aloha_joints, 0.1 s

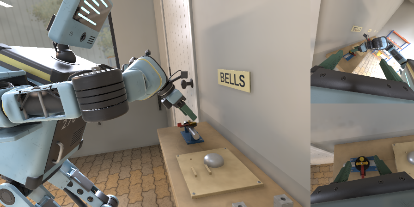R joints 122 19 -90 103 -120 77 69, 569 11 97, 55 18 -81, 33 -94 1, 67. L joints 20 69 36 137 -60 47 -2, 402 256 267, 51 -84 -18, -76 -55 35, 110. Torso joints 375. Base. Camera 558 -683 315, -16 96 -23, 98 13 -13
[0.348, 1.197, 0.629, 2.384, -1.051, 0.826, -0.030, 1.00, 2.131, 0.325, -1.564, 1.797, -2.097, 1.341, 1.198, 0.61, 0.375, 0.000, 0.000, 0.000]

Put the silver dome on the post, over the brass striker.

[0.348, 1.198, 0.628, 2.384, -1.051, 0.824, -0.029, 1.00, 2.164, 0.370, -1.566, 1.755, -1.967, 1.335, 0.923, 0.69, 0.375, 0.000, 0.000, 0.000]
